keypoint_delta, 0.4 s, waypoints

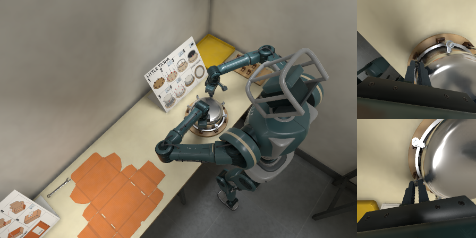R 128 1280 874, 1 100 0, -49 1 -87, 10. L 52 1280 649, 0 100 -1, -3 1 100, 10. Base. Camera 1381, -6 88 48, 100 6 0

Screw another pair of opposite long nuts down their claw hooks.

R504501502496500478488498516 L497501497520499491493500521 B500500500
